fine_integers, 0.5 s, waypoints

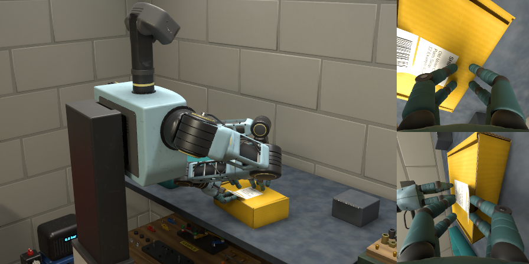R 400 34 955, 88 -2 -47, -47 2 -88, 23, tips 18 -20 131, 19 20 131, -19 20 131, -19 -20 131. L 532 36 942, 3 0 -100, 92 40 3, 19, tips 19 18 131, 19 -17 131, -19 -19 131, -19 19 131. Base. Camera -580 -1222 1669, 53 79 -30, 83 -56 -1
40003,3353,95491,-15361,15856,-9519,2317,1834,-1961,13138,1857,1975,13116,-1857,1999,13097,-1857,-1987,13126,53163,3617,94185,17074,26111,258,1866,1864,1802,13090,1857,-1684,13053,-1857,-1881,13078,-1857,1919,13108,0,0,0

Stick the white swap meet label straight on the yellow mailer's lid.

40119,3351,95608,-15364,15861,-9530,2366,1835,-1983,13143,1857,2011,13125,-1857,2040,13128,-1857,-2024,13135,53005,3982,94407,17174,26061,191,2760,1863,2055,13145,1857,-2275,13235,-1857,-1948,13086,-1857,1896,13146,-1,1,0
